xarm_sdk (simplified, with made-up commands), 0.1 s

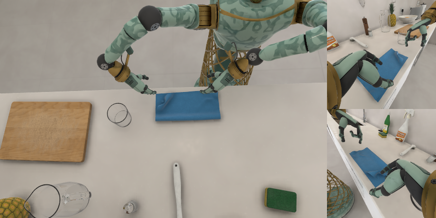R 283 -382 84, -31 44 -84, 88 48 -7, 36, tips 12 6 104, 12 72 105, 6 36 62. L 293 -170 101, -31 -54 -78, -89 44 4, 36, tips 13 -6 104, 12 -72 105, 5 -37 62. Camera 654 -245 923, -31 -10 -95, -1 99 -10
right.set_servo_cartesian([282.8, -382.4, 83.8, -175.2, -32.1, 116.0])
right.set_gripper_position(374)
right.move_thumb(12.4, 6.3, 104.4)
right.move_index(12.1, 72.4, 105.5)
right.move_middle(5.6, 36.5, 62.1)
left.set_servo_cartesian([292.5, -170.3, 100.8, 176.8, -38.5, -114.4])
left.set_gripper_position(376)
left.move_thumb(12.7, -6.3, 104.1)
left.move_index(12.2, -72.2, 105.3)
left.move_middle(5.0, -36.9, 62.3)

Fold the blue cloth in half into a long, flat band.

right.set_servo_cartesian([287.6, -371.8, 61.1, -175.4, -32.0, 116.0])
right.set_gripper_position(376)
right.move_thumb(12.5, 6.1, 104.1)
right.move_index(12.5, 72.0, 105.4)
right.move_middle(5.5, 36.8, 62.1)
left.set_servo_cartesian([307.5, -215.2, 80.9, 178.1, -38.6, -112.7])
left.set_gripper_position(373)
left.move_thumb(13.2, -7.1, 104.2)
left.move_index(12.6, -71.6, 104.9)
left.move_middle(4.7, -37.0, 62.2)
